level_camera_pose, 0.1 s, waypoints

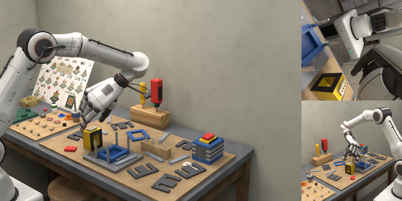R -243 573 1384, -45 83 34, -62 -1 -79, 52, tips 21 16 177, 22 117 178, 9 62 105, -14 57 94, -30 55 84. Base. Camera 1496, -1 33 94, 100 2 0
R439643596455583534438499421052t500500500i500500500m500500500r500500500l500500500 B500500500

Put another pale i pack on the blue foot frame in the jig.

R439638598460590520457501410051t499499500m500500499r500500499
